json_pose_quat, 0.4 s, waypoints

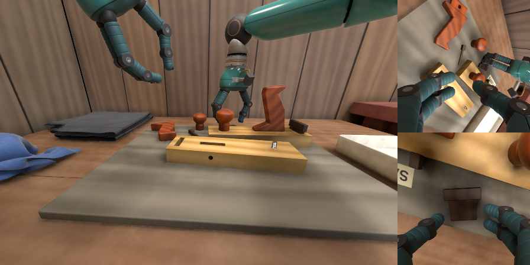R 605 -153 47, 0 1 -100, -21 98 1, 54, tips 0 -36 145, 12 35 146, -12 35 146. L 475 38 180, 36 -44 -82, 52 -63 57, 23, tips 0 21 146, 12 -19 147, -12 -19 147. Base. Head -5 20. Camera 189 -9 155, 94 -9 -34, -10 -100 0
{"right": {"position": [0.605, -0.153, 0.047], "rotation": [0.000, 0.105, -0.994, -0.003], "gripper": 0.054, "thumb": [0.000, -0.036, 0.145], "index": [0.012, 0.035, 0.146], "middle": [-0.012, 0.035, 0.146]}, "left": {"position": [0.475, 0.038, 0.180], "rotation": [0.282, 0.897, 0.324, 0.101], "gripper": 0.023, "thumb": [0.000, 0.021, 0.146], "index": [0.012, -0.019, 0.147], "middle": [-0.012, -0.019, 0.147]}, "base": [0.000, 0.000, 0.000], "head": [-0.095, 0.347]}

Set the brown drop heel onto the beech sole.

{"right": {"position": [0.605, -0.153, 0.027], "rotation": [0.001, 0.109, -0.994, 0.001], "index": [0.012, 0.036, 0.146], "middle": [-0.012, 0.036, 0.146]}, "left": {"position": [0.474, 0.038, 0.179], "rotation": [0.284, 0.898, 0.321, 0.096], "thumb": [0.000, 0.021, 0.145]}}
